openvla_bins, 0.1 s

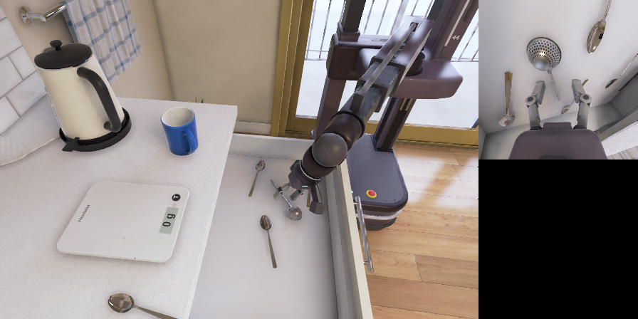R 123 98 766, -38 61 70, -91 -9 -41, 42. Camera 1415, -1 -70 -71

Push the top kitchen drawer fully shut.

128 125 125 126 122 141 153
